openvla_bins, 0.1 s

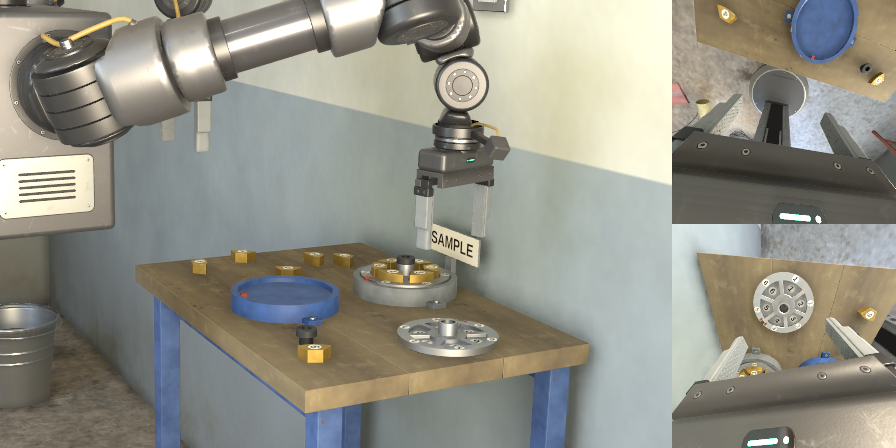R 161 13 1548, -3 98 21, -70 13 -70, 110. L -224 -127 1653, -3 98 22, 53 20 -82, 110. Base. Camera 500, 3 -98 -22

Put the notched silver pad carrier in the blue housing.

128 150 133 128 128 128 162 128 128 128 128 128 128 255 128 128 128
